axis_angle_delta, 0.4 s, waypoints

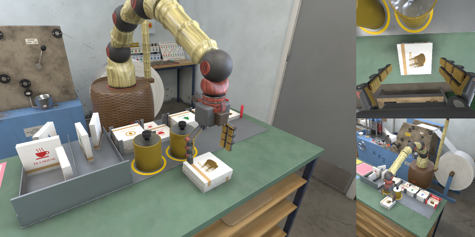R 797 28 83, 0 0 -100, 0 100 0, 132. Base. Camera 1180 -327 456, -76 48 -43, 53 85 1

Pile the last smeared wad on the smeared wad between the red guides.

position: 0.0 0.0 -3.6; rotation: -0.61 -0.79 -0.04 0.3
